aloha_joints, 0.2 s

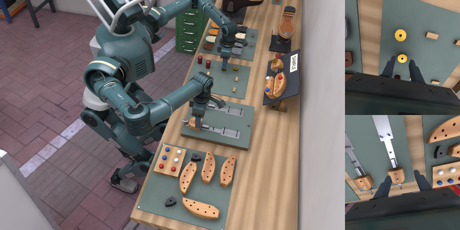R joints 108 42 -102 109 -78 85 -117, 425 -155 96, 0 0 -100, 5 -100 0, 61. L joints 98 64 -101 108 92 -85 47, 433 307 42, 1 0 -100, 5 -100 0, 37. Torso joints 262. Base. Camera 605 -991 1058, -23 63 -74, 94 33 -1
[1.715, 1.119, -1.758, 1.889, 1.610, -1.491, 0.814, 0.33, 1.881, 0.728, -1.785, 1.908, -1.355, 1.488, -2.044, 0.56, 0.262, 0.000, 0.000, 0.000]

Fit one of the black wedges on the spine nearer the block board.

[1.715, 1.119, -1.759, 1.889, 1.609, -1.492, 0.815, 0.33, 1.869, 0.878, -1.795, 1.897, -1.396, 1.519, -2.206, 0.56, 0.262, 0.000, 0.000, 0.000]
